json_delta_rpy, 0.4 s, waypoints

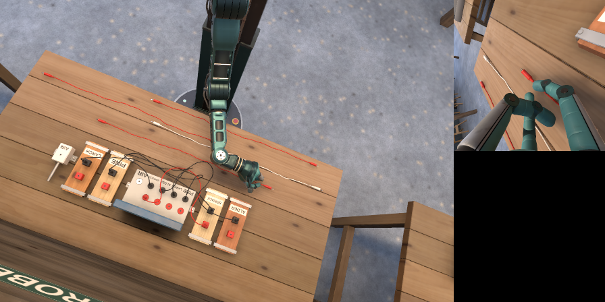R 429 364 45, 1 70 -71, 0 -72 -70, 24, tips 0 30 106, 14 8 152, -14 8 152. Base. Camera 728 119 1194, -31 5 -95, -34 93 16

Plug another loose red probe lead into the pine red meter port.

{"arm": {"position": {"x": 0.3, "y": 2.2, "z": -9.4}, "rotation": {"roll": -0.2, "pitch": -0.1, "yaw": -0.1}, "thumb": {"thumb_x": 0.0, "thumb_y": 0.0, "thumb_z": -0.1}, "index": {"index_x": 0.2, "index_y": 0.0, "index_z": 0.1}, "middle": {"middle_x": -0.1, "middle_y": -0.2, "middle_z": 0.0}}}
